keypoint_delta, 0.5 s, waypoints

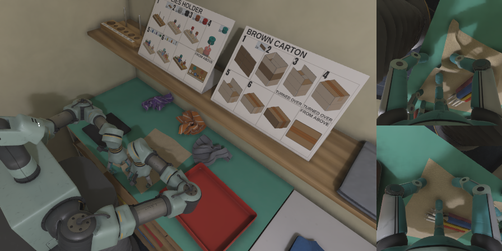R -155 1027 625, 0 100 -1, -70 0 71, 58, tips 0 -37 147, 32 18 147, -32 18 147. L -273 1028 695, 0 100 1, -25 -1 97, 50, tips 0 33 147, 29 -17 146, -28 -16 146. Base. Camera 1043, 4 71 70, 100 -6 0

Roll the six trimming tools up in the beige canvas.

R501505500496500503502500496t500501500i499500500m501500500 L500501500504501479494500519t500491497i488507496m512506496 B500500500
